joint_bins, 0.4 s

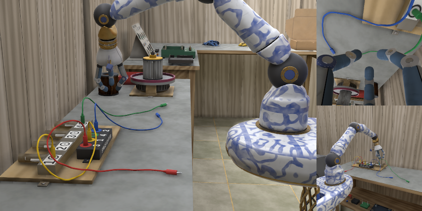R joints 7 39 0 73 -20 67 19, 613 -147 161, 1 -32 -95, 95 -30 11, 31, tips 0 -24 147, 21 12 146, -20 12 146. Torso joints 535. Base. Camera 353 1152 441, 7 -96 -26, -100 -8 0

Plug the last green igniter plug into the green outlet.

157 132 131 135 108 130 35 64 128 126 128 129 129 128 127 129 128 128 128 128 128
